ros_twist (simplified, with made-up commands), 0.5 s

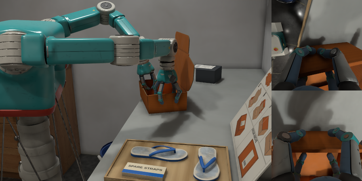R 553 -19 55, -1 -1 -100, -72 69 0, 73, tips 0 -40 123, 41 0 123, 0 46 123, -45 0 123. L 518 206 42, 23 0 -97, 67 72 17, 9, tips 0 11 122, 12 0 122, 0 -12 123, -13 0 122. Base. Camera 310 -1129 447, 10 95 -30, 99 -12 -4

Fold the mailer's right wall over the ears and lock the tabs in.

right_twist: {linear: {x: 0.002, y: -0.009, z: -0.007}, angular: {x: 0.00, y: 0.00, z: 0.02}}
right_gripper: {position: 0.063}
right_thumb: {thumb_x: 0.000, thumb_y: 0.014, thumb_z: 0.000}
right_index: {index_x: -0.013, index_y: 0.000, index_z: 0.000}
right_middle: {middle_x: 0.000, middle_y: 0.007, middle_z: 0.000}
right_ring: {ring_x: -0.008, ring_y: 0.000, ring_z: 0.000}
left_twist: {linear: {x: 0.000, y: 0.000, z: 0.000}, angular: {x: 0.00, y: 0.00, z: 0.00}}
left_gripper: {position: 0.000}
left_thumb: {thumb_x: 0.000, thumb_y: 0.000, thumb_z: 0.000}
left_index: {index_x: 0.000, index_y: 0.000, index_z: 0.000}
left_middle: {middle_x: 0.000, middle_y: 0.000, middle_z: 0.000}
left_ring: {ring_x: 0.000, ring_y: 0.000, ring_z: 0.000}
cmd_vel: {linear: {x: 0.000, y: 0.000}, angular: {z: 0.000}}
